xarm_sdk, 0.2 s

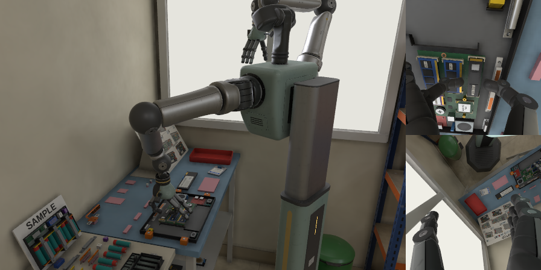R 292 -179 603, 0 0 -100, 0 100 0, 126, tips 0 -75 145, 23 74 147, 0 74 147, -23 74 147. L 288 404 17, -3 -2 -100, 87 49 -3, 31, tips 0 26 129, 23 -102 129, 0 -23 131, -23 -102 129. Base. Camera -660 1139 790, 66 -67 -34, -71 -71 0
right.set_servo_cartesian([292.0, -178.7, 603.4, 179.9, 0.0, -179.9])
right.set_gripper_position(850)
right.move_thumb(0.0, -75.3, 145.1)
right.move_index(23.0, 73.7, 146.7)
right.move_middle(0.0, 73.6, 146.7)
right.move_ring(-23.0, 73.6, 146.7)
left.set_servo_cartesian([288.2, 404.4, 17.5, -178.1, 0.2, 119.5])
left.set_gripper_position(209)
left.move_thumb(0.0, 25.6, 128.8)
left.move_index(23.0, -102.3, 129.4)
left.move_middle(0.0, -23.2, 130.8)
left.move_ring(-23.0, -102.3, 129.2)
base.move(0.0, 0.0, 0.0)

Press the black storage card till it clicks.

left.set_servo_cartesian([288.3, 404.5, 25.5, -178.1, 0.2, 119.6])
left.set_gripper_position(208)
left.move_thumb(0.0, 25.8, 128.9)
left.move_index(23.0, -102.4, 129.3)
left.move_middle(0.0, -23.3, 130.7)
left.move_ring(-23.0, -102.1, 129.4)
